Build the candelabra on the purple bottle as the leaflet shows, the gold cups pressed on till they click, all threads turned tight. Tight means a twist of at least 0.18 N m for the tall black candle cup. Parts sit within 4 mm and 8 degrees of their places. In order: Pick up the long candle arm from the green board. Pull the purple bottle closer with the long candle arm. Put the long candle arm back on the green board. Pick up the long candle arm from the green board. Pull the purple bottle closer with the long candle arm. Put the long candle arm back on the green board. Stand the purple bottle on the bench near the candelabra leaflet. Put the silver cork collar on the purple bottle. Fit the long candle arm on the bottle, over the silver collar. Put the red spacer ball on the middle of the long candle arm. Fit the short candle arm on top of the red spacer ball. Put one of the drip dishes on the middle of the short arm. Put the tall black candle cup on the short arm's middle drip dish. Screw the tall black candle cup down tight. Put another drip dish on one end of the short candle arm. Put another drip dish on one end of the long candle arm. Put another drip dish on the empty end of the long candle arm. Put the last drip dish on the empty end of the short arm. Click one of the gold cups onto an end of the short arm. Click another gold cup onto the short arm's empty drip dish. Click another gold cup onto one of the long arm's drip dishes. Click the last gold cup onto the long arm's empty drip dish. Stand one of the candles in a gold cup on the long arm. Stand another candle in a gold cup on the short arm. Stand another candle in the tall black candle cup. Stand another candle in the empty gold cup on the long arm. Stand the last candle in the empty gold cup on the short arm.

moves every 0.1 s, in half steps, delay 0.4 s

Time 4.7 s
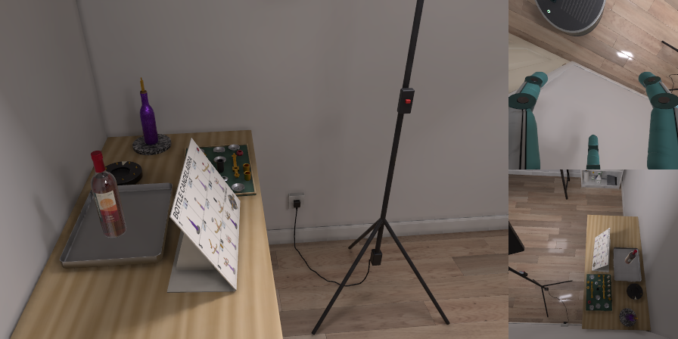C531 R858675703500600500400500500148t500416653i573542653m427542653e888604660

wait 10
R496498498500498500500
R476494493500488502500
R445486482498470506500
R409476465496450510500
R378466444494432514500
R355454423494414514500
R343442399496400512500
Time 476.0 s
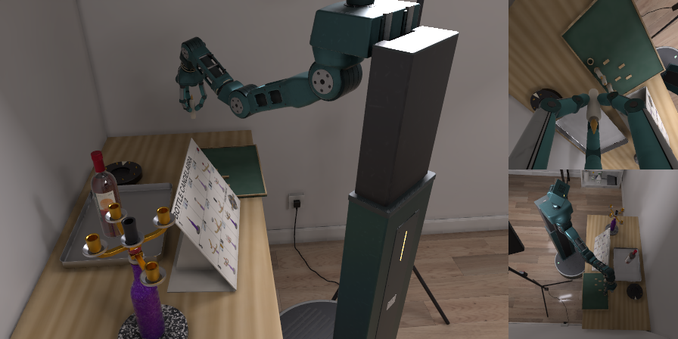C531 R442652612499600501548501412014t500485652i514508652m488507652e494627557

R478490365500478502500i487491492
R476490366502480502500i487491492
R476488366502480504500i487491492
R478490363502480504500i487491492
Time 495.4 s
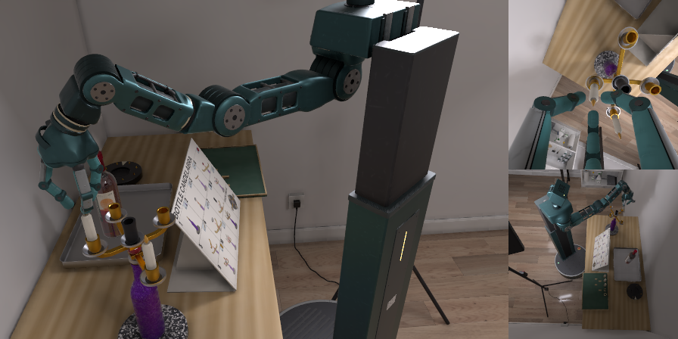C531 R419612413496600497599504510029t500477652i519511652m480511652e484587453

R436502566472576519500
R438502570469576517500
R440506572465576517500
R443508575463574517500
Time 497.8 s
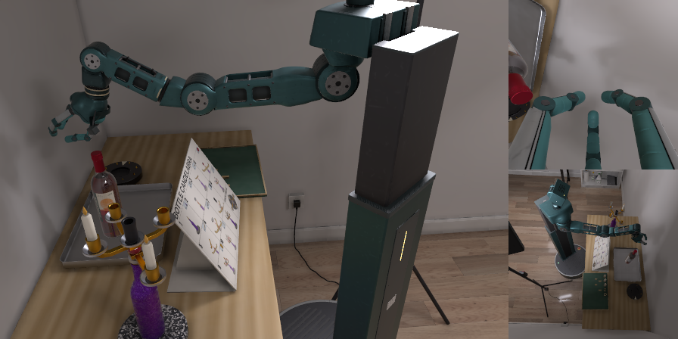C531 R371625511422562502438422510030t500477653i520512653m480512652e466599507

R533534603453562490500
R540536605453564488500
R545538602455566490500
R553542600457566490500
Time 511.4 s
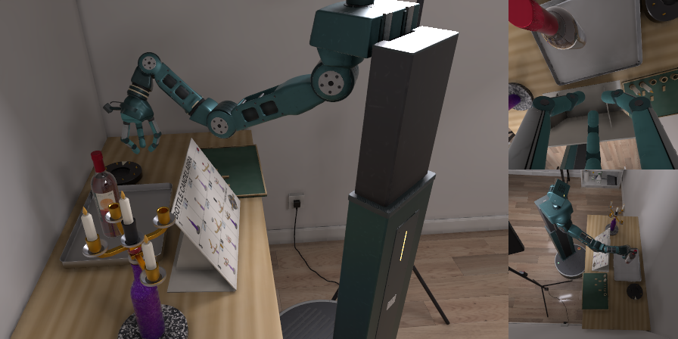C531 R415652538501600497566501575031t500476652i520512653m480512653e480628533

R554576592502512500500
R562580583502514502500
R567578572502514502500
R568572562504514502500
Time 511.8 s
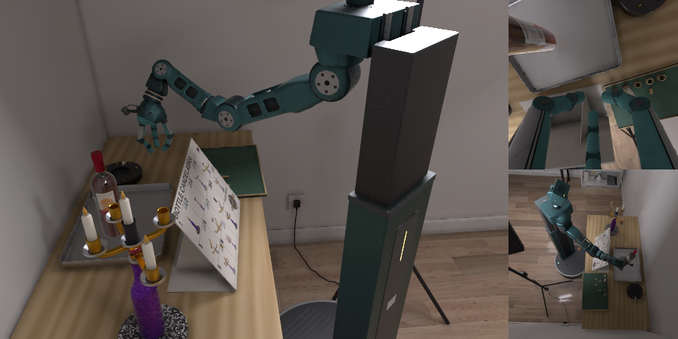C531 R420665561502600498570500572031t500476652i520512653m480512653e486629544

R563560549504514502500
R551548536502512502500
R538534523
R525522514502504500500
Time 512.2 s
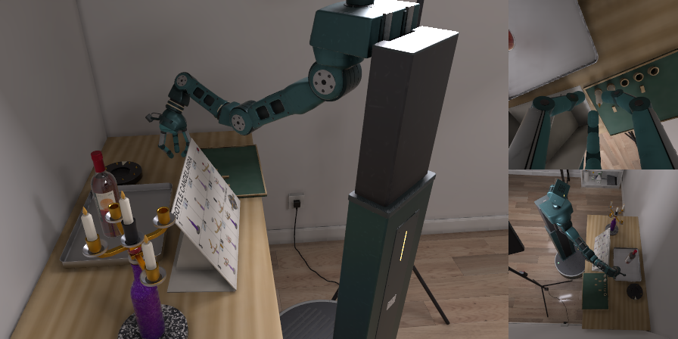C531 R433681579501600498576500565031t500476652i520512653m480512653e496637551

R513510507
R504504502500502500500
hold
hold
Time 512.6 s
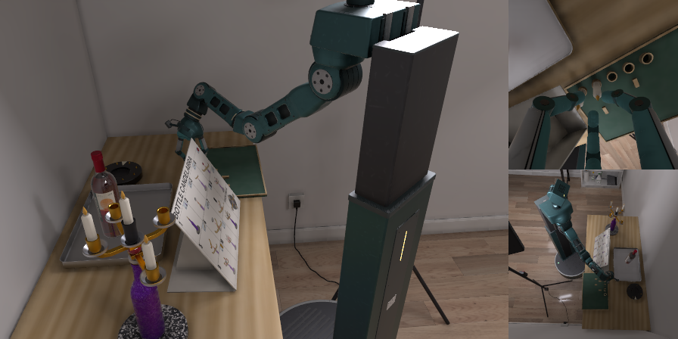C531 R444692587500600500581500559031t500476652i520512653m480512653e505644552

hold
R504516498
R508536497
R508558497
R502566498
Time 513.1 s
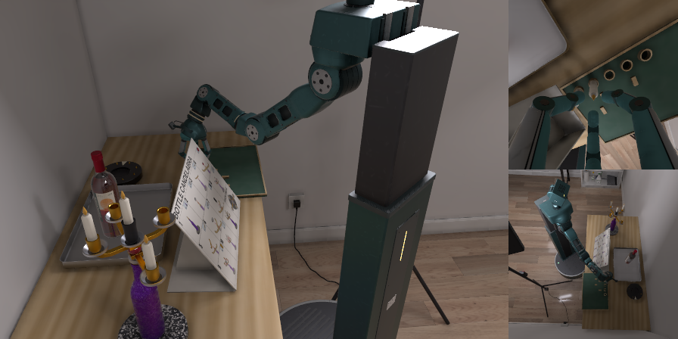C531 R445693588500600500582500558031t500476652i520512653m480512653e506645552

R500562498
R500546500t500502501i497498500m503498500
R500528500t500504501i495497500m505497500
R500516500t500505500
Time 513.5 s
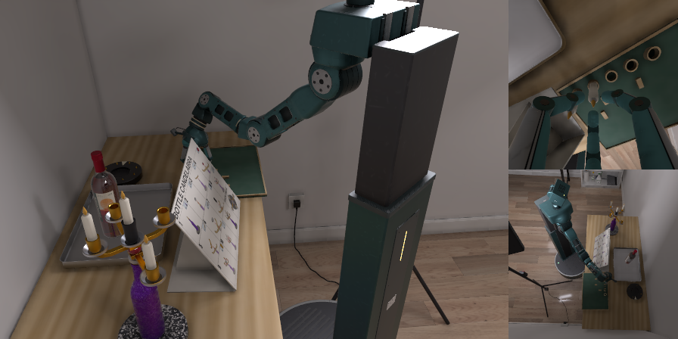C531 R447702588500600500582500558031t500476652i520512653m480512653e507647551

Rt500506500i495497500m505497500
Rt500506500i495497500m505497500
Rt500506500i495497500m505497500
Rt500502499i497498499m503499499
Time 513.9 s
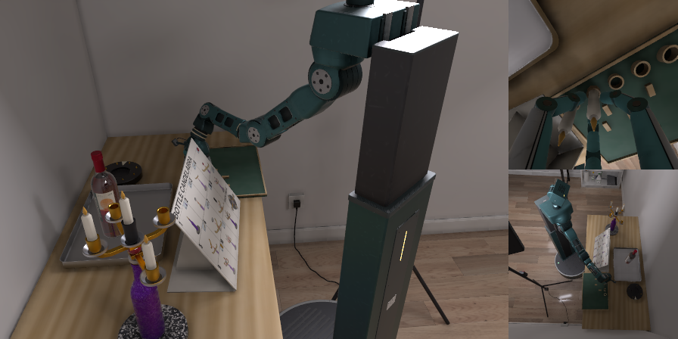C531 R446710587500600500582500558024t500479653i517510653m483510653e507647551

Rt500506497i492495495m508495495
Rt500510494i486492491m514492491
Rt500513493i484491490m516491490
Rt500512494
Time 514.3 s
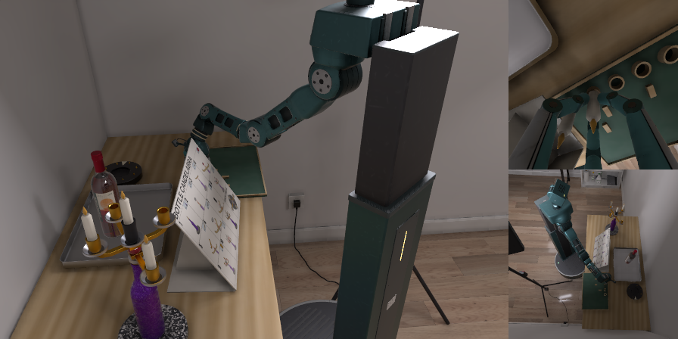C531 R446711587500600500582500558016t500484654i514508654m486508654e507647551

R500496500
R500482500
R500466500
R500454500
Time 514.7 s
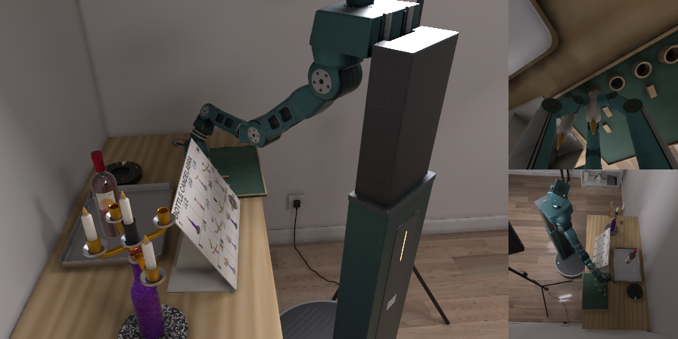C531 R446711587500600500582500558014t500485652i513508653m487507652e507647551

R498448500
R490440495500500498500
R473430486498498496500
R447424467498494496500
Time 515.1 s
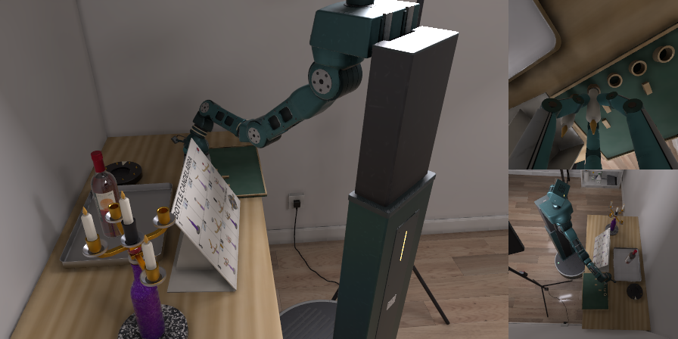C531 R446706587500600500582500558014t500485652i513508653m487507652e507647551

R423422449498492496500
R415426427498492498500
R422428415498492498500
R437432403500490500500
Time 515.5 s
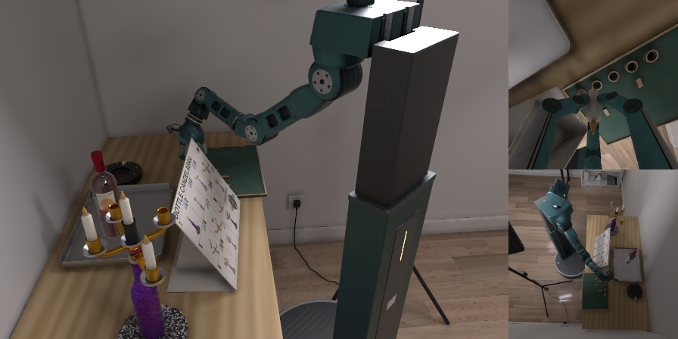C531 R443693586501600500581500558014t500485652i513508653m487507652e505645551

R451432396500492500500
R468436386500494502500
R477436382500494502500
R489440376500492502500
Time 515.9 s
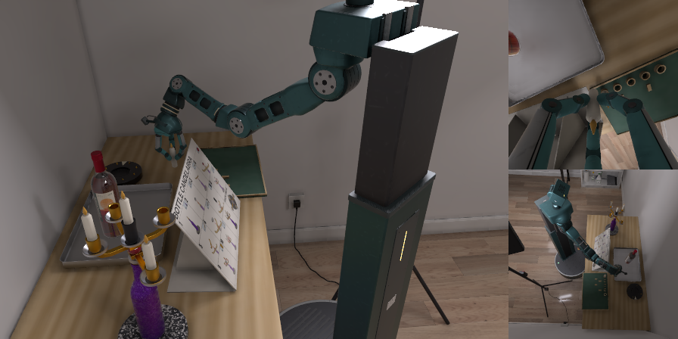C531 R426678570503600499577499563014t500485652i513508653m487507652e493636547

R493442378500494500500
R497444376500494500500
R497442378500494500500
R499444376
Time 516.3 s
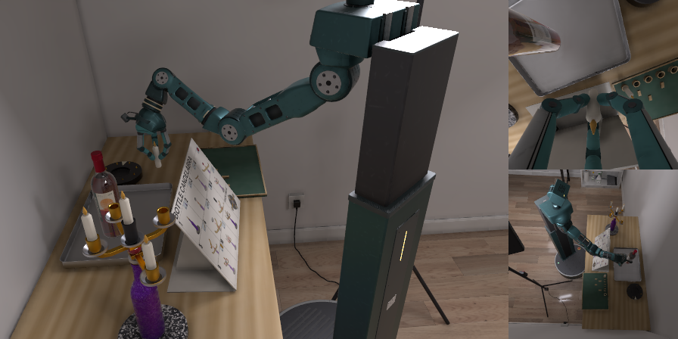C531 R420664546502600500574499567014t500485652i513508653m487507652e487636536

R501446375500496500500
R503448373500494500500
R503446375500494500500
R503448373498496500500
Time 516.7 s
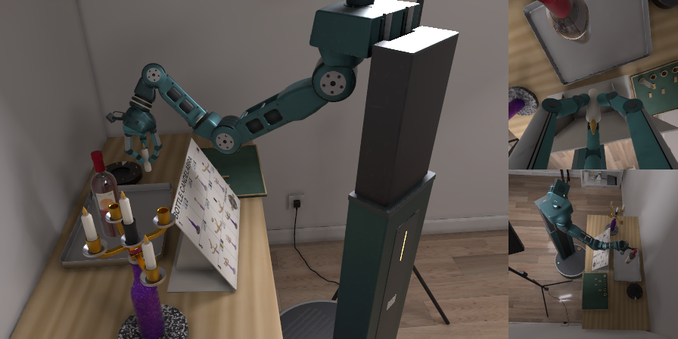C531 R419653521501600500571499570014t500485652i513508653m487507652e482636523

R501450373498496500500
R501454373500496500500
R503456373500494500500
R503460375
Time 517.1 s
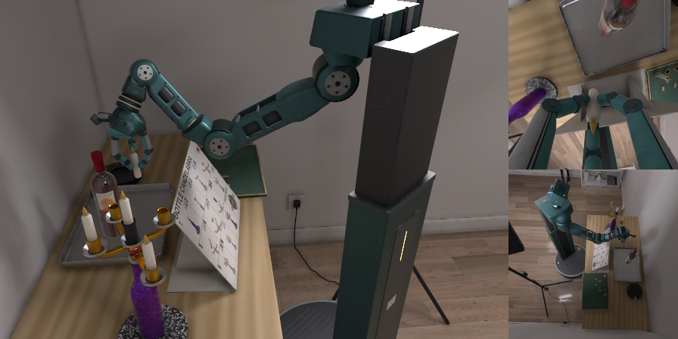C531 R419642495501600501569499573014t500485652i513508653m487507652e478632509

R504464385498496502500
R503472401
R501480422498498500500
R501486446498498500500
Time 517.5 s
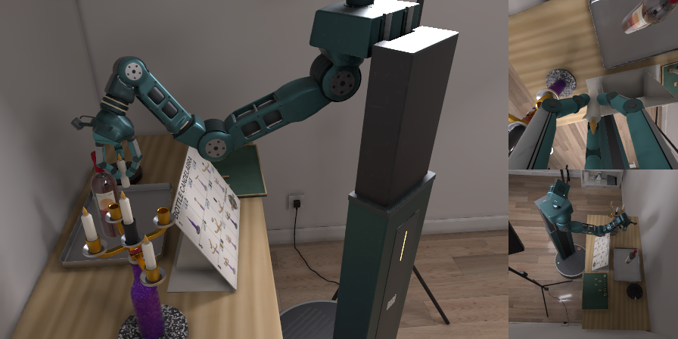C531 R420632468501600501566499575014t500485652i513508653m487507652e475624492

R501490464
R501496484
hold
hold
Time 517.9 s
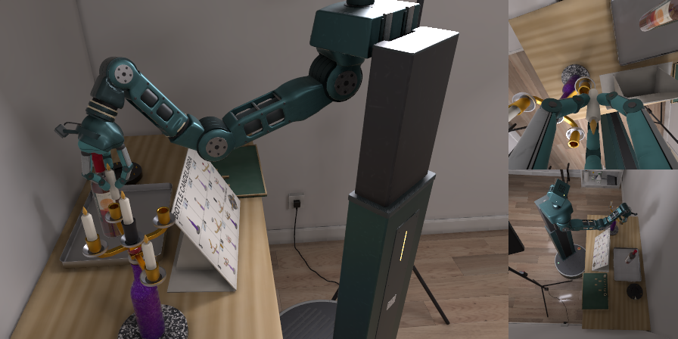C531 R420627449501600500565499576014t500485652i513508653m487507652e475617479

R500510500
R498520500502500502500
R498524500
R500520500
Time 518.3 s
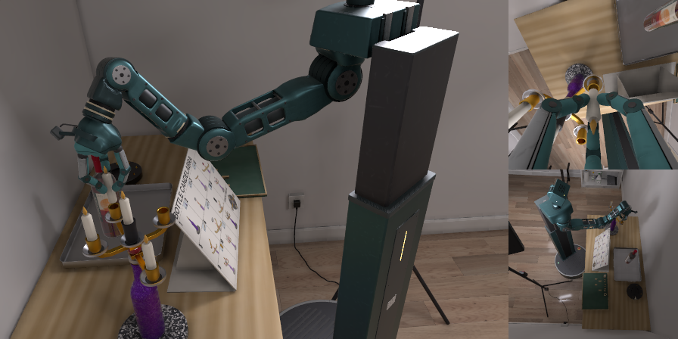C531 R420626445500600500565500576014t500485652i513508653m487507652e475615476

R500520502
R500518502
R500518502
R500516500
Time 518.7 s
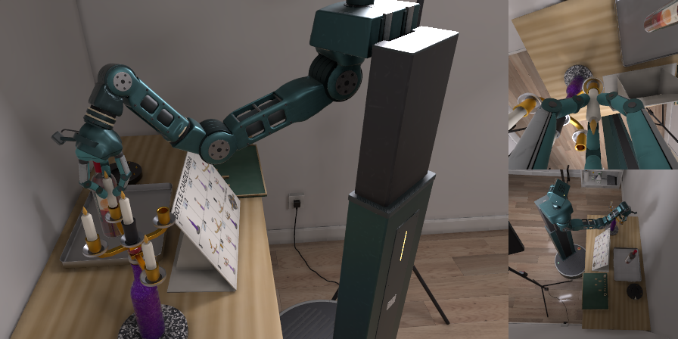C531 R420630445499600501564500576014t500485652i513508653m487507652e476617476

R500510500
hold
hold
hold
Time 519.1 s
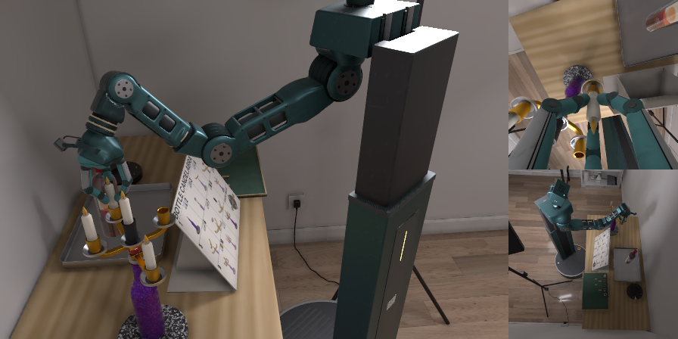C531 R420634446500600501564500576014t500485652i513508653m487507652e477620477

Rt500506497i492496496m508496496
R500502500500502498500t500499500i499500500m501500500
Ri501500500m499500500
R500502500500504500500t500499500i501501500m499501500
Rt500498500i502501500m498501500
R500498500500502500500t500497500m498501500
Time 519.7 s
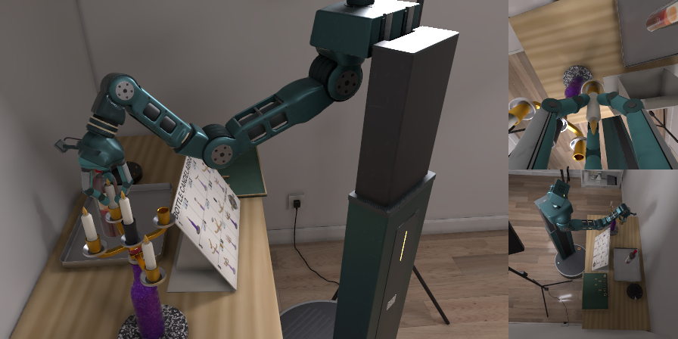C531 R420634446499600500564500576014t500485652i513508653m487507652e477621477

R500480500500502500500t500493500i506503500m494503500
R500460500
R500438500
R500430502t500499500i501501500
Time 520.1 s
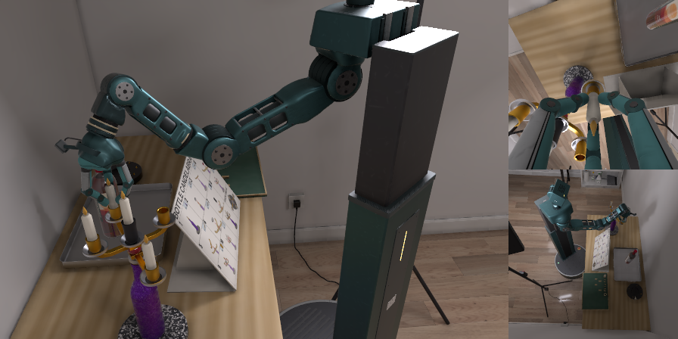C531 R420635446500600500566500575018t500483652i515509653m485509653e478621477

R499434508
R496452520
R490476549500502500500
R485494582500504502500
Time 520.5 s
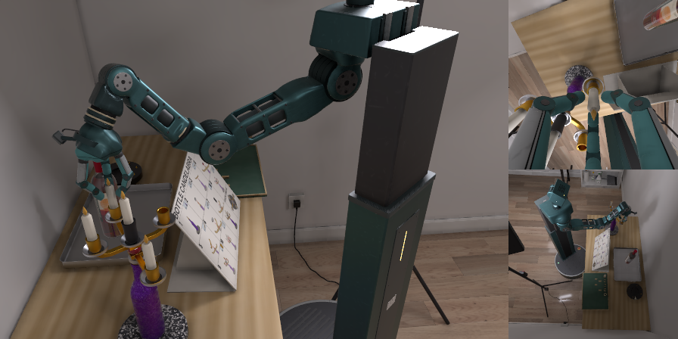C531 R420627446500600500567500574031t500476653i521512653m480512653e476616476

R480512610498506502500
R479524624
R484532630500504498500
R487536628500504498500
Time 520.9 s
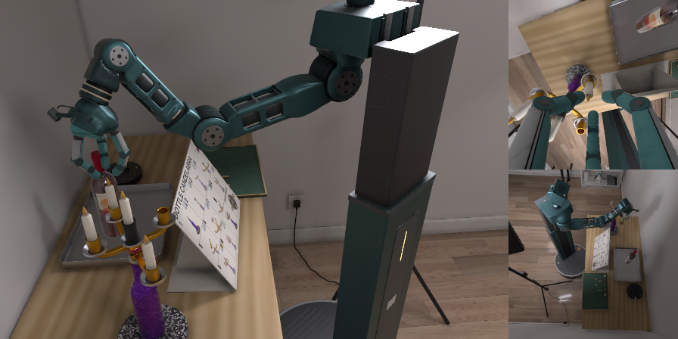C531 R419617450499600500567500574032t500476653i521512653m479512653e473608478

R493540625
R497542625500502500500
R501544626
R505546626498500500500
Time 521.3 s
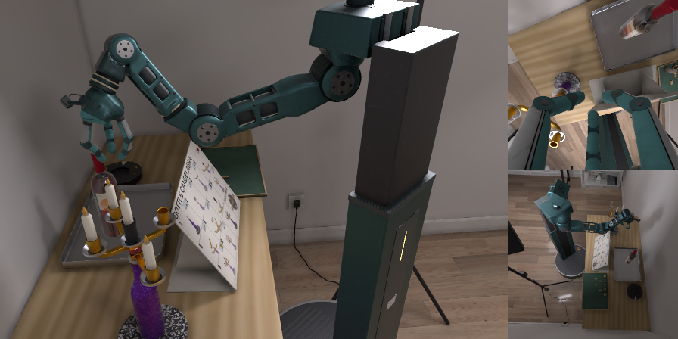C531 R415621474499600500569501572032t500476653i521512653m479512653e470614494

R509546626
R511546625498498498500
R513546623
R513548623500496498500
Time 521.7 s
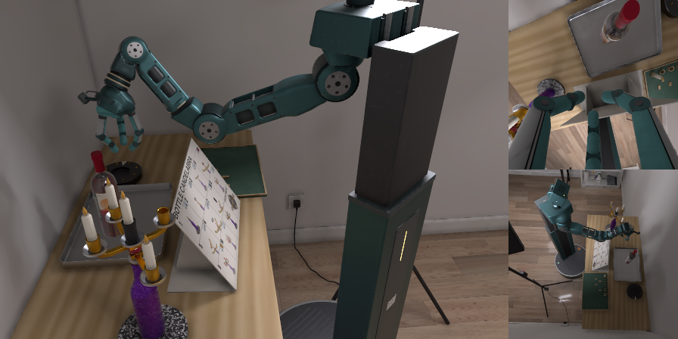C531 R414630500499600499571501571032t500476653i521512653m479512653e472621511

R515548623500496498500
R519548623498496498500
R523554620498498498500
R526558616498500498500
